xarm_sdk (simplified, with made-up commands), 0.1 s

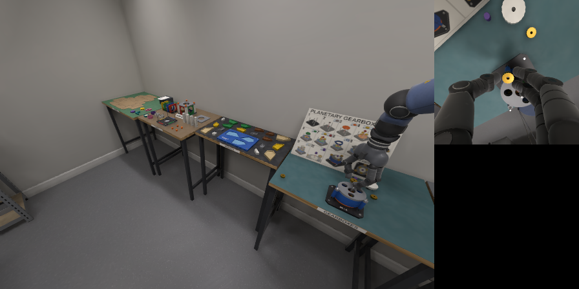R 513 -717 96, -1 0 -100, -100 -5 1, 22, tips 0 -23 177, 15 22 178, -15 22 178. Base. Camera 141 -25 614, 82 -15 -56, -18 -98 -1
arm.set_servo_cartesian([512.9, -716.8, 95.8, 179.7, 0.1, -87.0])
arm.set_gripper_position(126)
arm.move_thumb(0.0, -23.0, 176.6)
arm.move_index(15.2, 21.6, 178.1)
arm.move_middle(-15.2, 22.3, 178.3)
base.move(0.0, 0.0, 0.0)

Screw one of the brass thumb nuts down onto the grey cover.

arm.set_servo_cartesian([511.9, -716.3, 96.1, 179.8, 0.6, -62.5])
arm.set_gripper_position(125)
arm.move_thumb(0.0, -22.9, 176.6)
arm.move_index(15.2, 21.5, 178.2)
arm.move_middle(-15.2, 22.7, 178.2)
